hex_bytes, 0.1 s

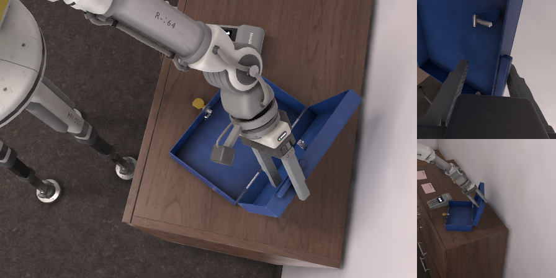R 129 709 120, 41 74 -53, 60 -66 -46, 50. Camera 902, 0 96 27, 100 0 0

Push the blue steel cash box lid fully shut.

7ED7C679E800800800600
